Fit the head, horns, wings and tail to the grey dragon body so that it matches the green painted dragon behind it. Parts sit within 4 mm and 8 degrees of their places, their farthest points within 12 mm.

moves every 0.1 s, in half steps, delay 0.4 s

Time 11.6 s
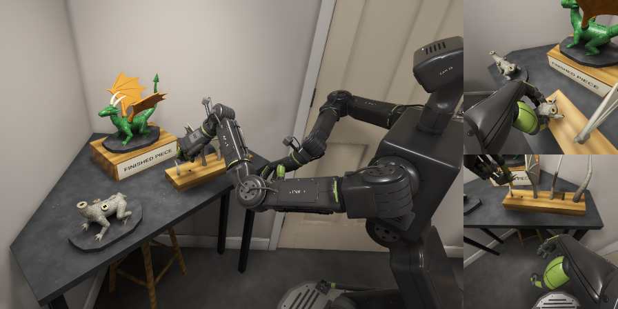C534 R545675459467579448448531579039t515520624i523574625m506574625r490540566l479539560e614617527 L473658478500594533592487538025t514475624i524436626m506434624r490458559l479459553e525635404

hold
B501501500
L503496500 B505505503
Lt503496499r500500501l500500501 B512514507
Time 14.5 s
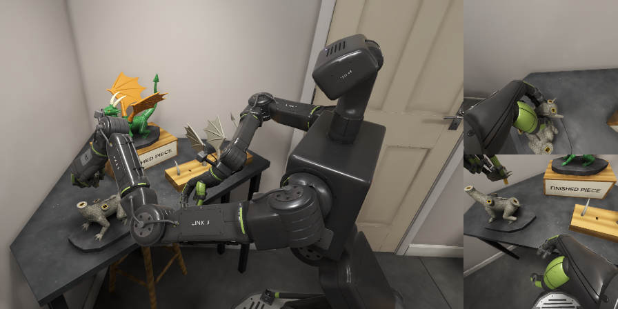C534 R479675426476579443435531570039t515519624i523574625m506574625r490540566l479539560e535617505 L405656431500595531586484548026t515475625i524437626m506434624r490458560l478459554e468634369

R416470526517484504500 L500482470507534505500
R413468529518484505500 L502478472510536505500
R415470531518484505500 L502480472510536505500
R415470531520484504500 L500480473508536506500
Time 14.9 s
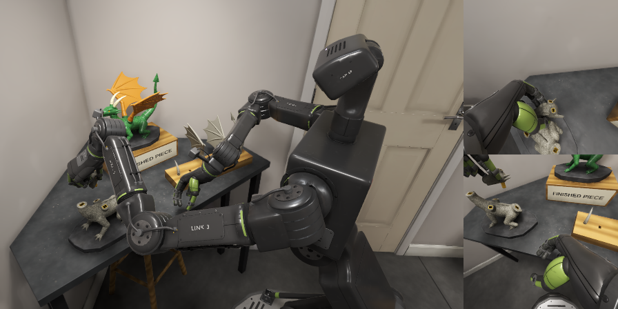C534 R468672430478581446432527568039t515519624i523574625m506574625r490540566l479539560e533612503 L405653426503594534592485535026t515476625i524437626m506434624r490458560l478459554e467635359

R419472529518484505500 L500482473508536506500
R422470527515486505500 L500480473508536506500
R438476523511490503500 L502480472510536505500
R455482519507494502500 L502482472510536505500
